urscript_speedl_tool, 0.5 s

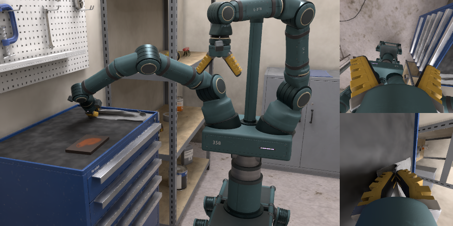R -358 469 1568, 13 64 76, 10 -77 63, 0. L 161 211 1121, 0 100 0, -95 0 32, 87. Camera 604, 0 29 96, 100 0 0

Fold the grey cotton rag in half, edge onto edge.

speedl(in_tool([0.000, 0.021, -0.023, 0.01, 0.00, 0.00]), a=5) # right
rq_move(214) # right
speedl(in_tool([0.000, 0.000, 0.000, 0.00, 0.00, 0.00]), a=5) # left
rq_move(1) # left
